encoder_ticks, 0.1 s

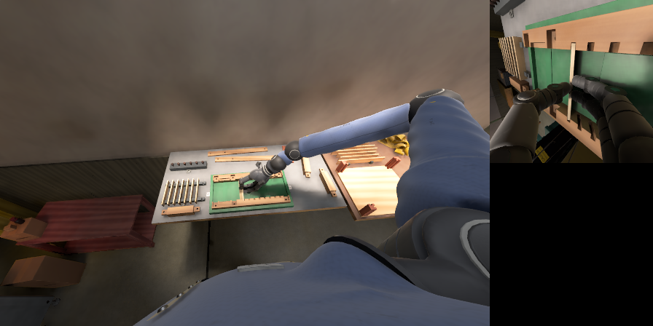R joints 80 56 -122 118 -20 -3 -122, 587 -141 42, 11 63 -77, -13 -76 -64, 0, tips 0 -13 176, 15 10 177, -15 10 178. Torso joints 927. Base. Head -15 50. Camera 130 -29 838, 61 -16 -77, -26 -97 0
2964,2690,656,3388,1824,2013,654,0,0,-13,176,15,10,177,-15,10,178,927,0,0,2048,1876,2622

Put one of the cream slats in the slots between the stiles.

2965,2690,656,3388,1823,2013,655,2,0,-14,176,15,11,177,-15,12,178,927,0,0,2048,1876,2622
